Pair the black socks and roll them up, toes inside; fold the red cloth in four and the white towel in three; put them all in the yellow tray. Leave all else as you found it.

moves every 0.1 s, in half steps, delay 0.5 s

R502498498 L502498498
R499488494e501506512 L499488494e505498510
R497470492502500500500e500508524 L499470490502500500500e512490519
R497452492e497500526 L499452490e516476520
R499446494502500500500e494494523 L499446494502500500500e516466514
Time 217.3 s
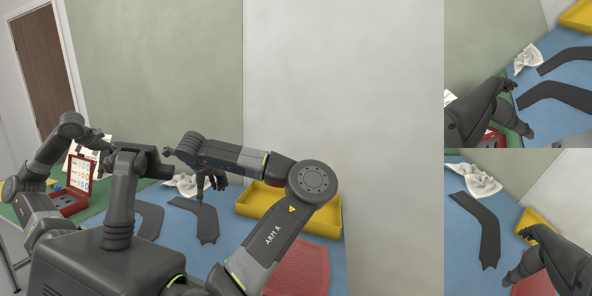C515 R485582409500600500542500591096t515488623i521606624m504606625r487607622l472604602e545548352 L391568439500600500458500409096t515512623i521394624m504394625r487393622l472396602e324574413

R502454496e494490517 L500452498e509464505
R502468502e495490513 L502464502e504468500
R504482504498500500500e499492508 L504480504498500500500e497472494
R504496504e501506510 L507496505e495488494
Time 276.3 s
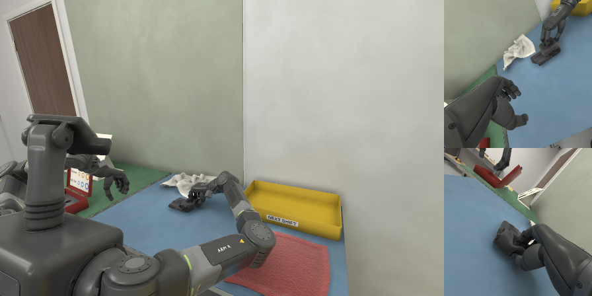C515 R464622462468593519420462547011t515538623i521565626m504564625r488558622l473559609e519600371 L391594438500600500454500411044t515483624i521424625m504423625r487423622l473421610e304567426

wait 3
R507496493495500494500t501508497
R517492488493500489500t501506498i500492497m500497499
R528480483488500479500t501505499i500492498
R534466478483500474500t501504499i500494499m500498500
R522460484481500470500t501504499
R504462496481500468500l500499500
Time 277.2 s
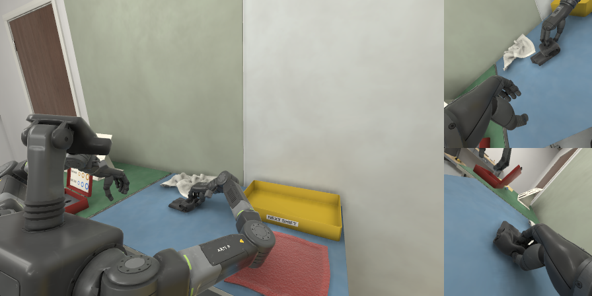C515 R464622462468593519420462547010t515539623i521564626m504564625r488557622l473560609e518600371 L391594438500600500454500411044t515483624i521424625m504423625r487423622l473421610e304567426

R477468510480498466500r500499500
R458476520480498466500t501504499
R446482526483498468500
R445486528483498468500e412444561
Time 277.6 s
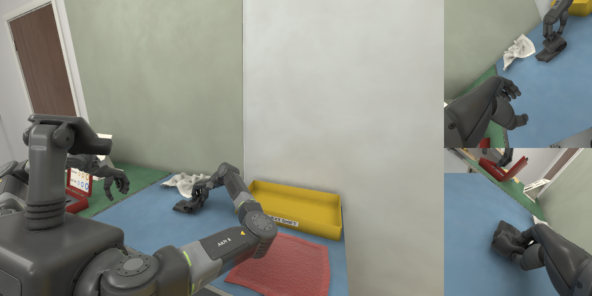C515 R470617459482598510416479550009t515538623i521561626m504563625r488557622l473560609e520593372 L391594438500600500454500411044t515483624i521424625m504423625r487423622l473421610e303567426

R441494528483498468500
R437504531483498468500
R435518531485498469500l500499500
R439522528485498473500
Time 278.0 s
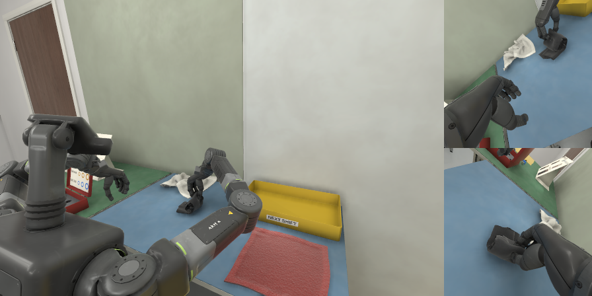C515 R466612461506600496414507550009t515538624i521561626m504563625r488557622l473559609e512581381 L391594438500600500454500411044t515483624i521424625m504423625r487423622l473421610e303567426

R454518521490498479500
R469512511494498484500
R488504503
R498500498500500498500
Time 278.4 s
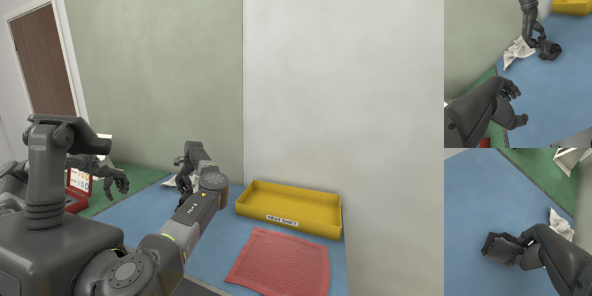C515 R454612468529594483418534546009t515538624i521560626m504562625r488556622l473559609e490571395 L390594438500600500454500411044t515483624i521424625m504423625r487423622l473421610e303567426

hold
hold
hold
hold
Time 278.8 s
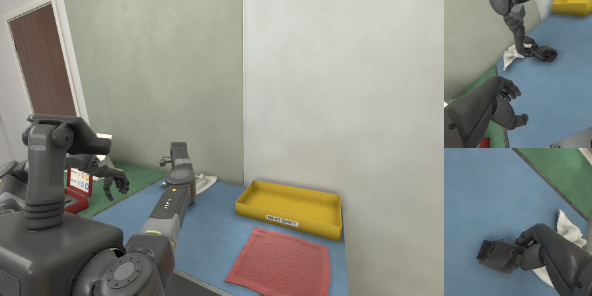C515 R445615472542588477423548542009t515538624i521560626m504562625r488556622l473558609e464570401 L390594438500600500454500411044t515483624i521424625m504423625r487423622l473421610e304567426

hold
hold
R500498496500500502500t500501500i500499500m500501500r499502500l499502501
R498498498t500485503i500514503m500514502r499517503l498515502
R494498499502500504500t500463502i500530502m500531502r499534503l497534499
